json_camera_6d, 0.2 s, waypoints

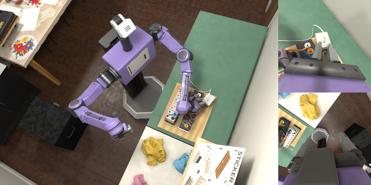R -92 246 1316, 17 36 92, -90 43 0, 94. L 447 63 1577, 79 -16 59, 46 80 -39, 22. Base. Camera 2490, -17 -36 -92
{"right": {"position": [-0.092, 0.246, 1.316], "rotation": [0.397, 0.829, -0.394, -0.903, 0.431, -0.005], "gripper": 0.094}, "left": {"position": [0.447, 0.063, 1.577], "rotation": [0.406, -0.579, -0.707, 0.458, 0.798, -0.391], "gripper": 0.022}, "base": [0.000, 0.000, 0.000]}

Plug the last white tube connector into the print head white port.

{"right": {"position": [-0.093, 0.246, 1.316], "rotation": [0.396, 0.827, -0.398, -0.902, 0.431, -0.002], "gripper": 0.094}, "left": {"position": [0.432, 0.034, 1.559], "rotation": [0.511, -0.541, -0.668, 0.383, 0.839, -0.386], "gripper": 0.023}, "base": [0.000, 0.000, -0.001]}
